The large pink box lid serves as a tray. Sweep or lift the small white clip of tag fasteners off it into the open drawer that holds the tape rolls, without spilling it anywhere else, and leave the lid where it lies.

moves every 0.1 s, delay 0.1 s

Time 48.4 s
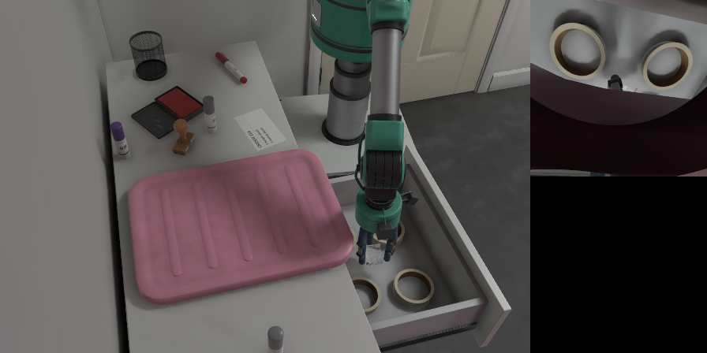C549 R564785437506600497409507542055e566639545

R502520500
R501512499
R501508500499500500511
R500504500
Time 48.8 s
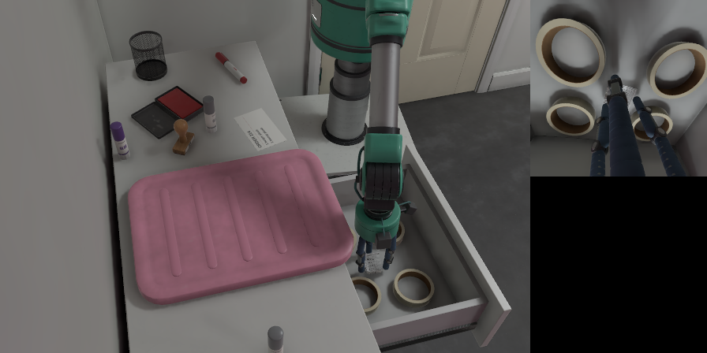C549 R565793436506600497409507542055e566646543

hold
hold
hold
Re501497496
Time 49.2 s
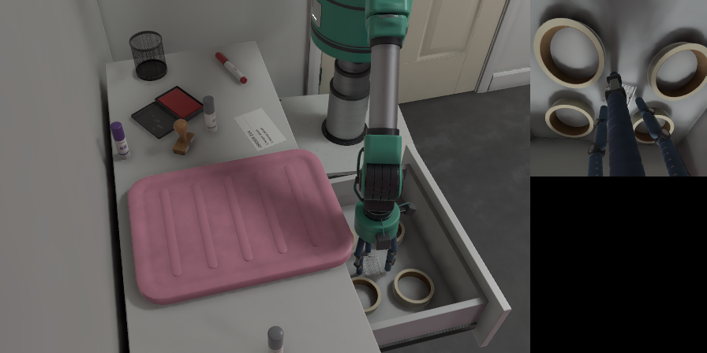C549 R565794436506600496409508542066e566646543

hold
hold
hold
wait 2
R500495501
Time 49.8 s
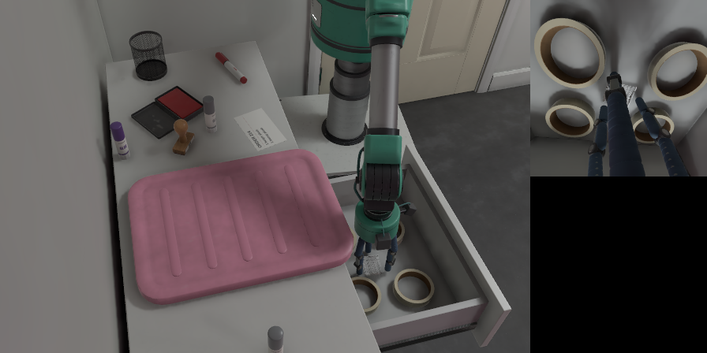C549 R565794436506600496409508542066e566646543

R500489501
R499480500
R498472500
R497462502
